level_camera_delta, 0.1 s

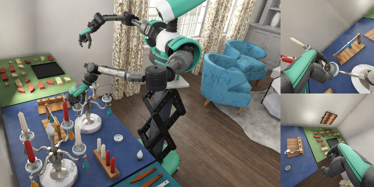R -346 476 1348, -1 100 -5, -96 0 29, 24, tips 15 20 124, 15 74 125, 6 44 74, -10 41 66, -22 40 59. L -284 627 870, 1 100 4, 87 -3 49, 20, tips 16 -22 124, 15 -71 125, 7 -44 72, -10 -40 64, -21 -38 59. Base. Camera 891, 5 52 85, 100 -9 0

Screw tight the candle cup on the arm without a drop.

R500500500500500500499t500500500i500500500m500500499l501500499 L499500499499444497499t500500500m500500501r500500501l500500500 B500500500
